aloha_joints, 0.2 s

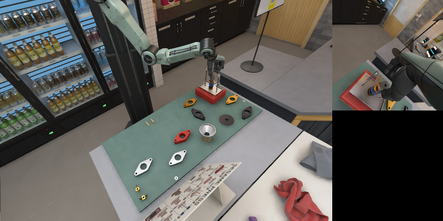R joints -55 26 83 32 -90 -60, 322 549 1040, 3 2 -100, -50 87 0, 48, tips 12 20 148, 31 87 150, 8 87 150, -13 48 79. Torso joints 829. Base. Camera 1157 56 1685, -68 12 -72, 27 96 -10
[-0.961, 0.451, 1.451, 0.564, -1.564, -1.052, 0.42, 0.012, 0.020, 0.148, 0.031, 0.087, 0.150, 0.008, 0.087, 0.150, -0.013, 0.048, 0.079, 0.829, 0.000, 0.000, 0.000]

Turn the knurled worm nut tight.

[-0.989, 0.441, 1.463, 0.555, -1.556, -1.026, 0.41, 0.021, 0.021, 0.149, 0.031, 0.087, 0.150, 0.008, 0.087, 0.149, -0.013, 0.048, 0.079, 0.829, 0.000, 0.000, 0.000]
